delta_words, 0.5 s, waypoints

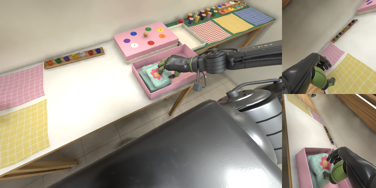R 124 441 364, -16 94 29, -90 -26 35, 35, tips 15 22 124, 22 72 126, 4 72 125, -13 72 122, -27 75 109. L -609 398 126, -1 100 9, 21 9 -97, 35, tips 15 -21 124, 21 -72 126, 4 -72 126, -13 -72 122, -28 -74 110. Base. Head -27 60. Camera 568, 0 87 50, 100 0 0

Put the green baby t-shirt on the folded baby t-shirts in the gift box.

R right 16 up 56 away 63 tipnear 11 cw 3 tipright 5 open 4t500498500i500502500m500502500r500502500l500502500 L right 0 tipaway 0 close 1t500500500l500500500 B500500500
